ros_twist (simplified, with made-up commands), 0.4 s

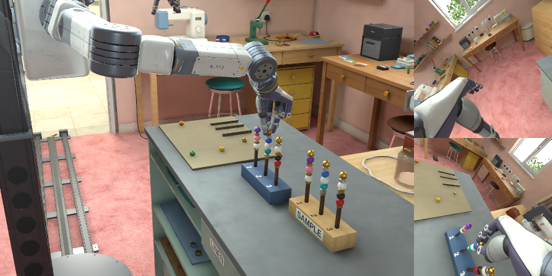R 521 -474 176, 0 0 -100, 81 59 0, 6, tips 15 36 125, 23 54 125, 6 60 126, -10 40 60, -21 40 55. L 500 375 385, 0 0 -100, -96 -29 0, 96, tips 15 12 123, 21 -106 124, 4 -106 125, -13 -107 122, -28 -104 102. Base. Camera -22 -1452 591, 33 87 -37, 93 -36 0

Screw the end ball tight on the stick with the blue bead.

right_twist: {linear: {x: -0.003, y: -0.001, z: -0.001}, angular: {x: 0.01, y: 0.00, z: -1.29}}
right_gripper: {position: 0.000}
right_thumb: {thumb_x: 0.002, thumb_y: 0.007, thumb_z: -0.004}
right_index: {index_x: 0.000, index_y: 0.000, index_z: 0.000}
right_middle: {middle_x: 0.001, middle_y: -0.003, middle_z: 0.000}
right_ring: {ring_x: 0.000, ring_y: 0.002, ring_z: -0.003}
right_little: {little_x: -0.001, little_y: 0.004, little_z: -0.007}
left_twist: {linear: {x: 0.000, y: 0.000, z: 0.000}, angular: {x: 0.00, y: 0.00, z: 0.00}}
left_gripper: {position: 0.096}
left_thumb: {thumb_x: 0.000, thumb_y: 0.000, thumb_z: 0.000}
left_index: {index_x: 0.000, index_y: 0.000, index_z: 0.000}
left_middle: {middle_x: 0.000, middle_y: 0.000, middle_z: 0.000}
left_ring: {ring_x: 0.000, ring_y: 0.000, ring_z: 0.000}
left_little: {little_x: 0.000, little_y: 0.000, little_z: 0.000}
cmd_vel: {linear: {x: 0.000, y: 0.000}, angular: {z: 0.000}}
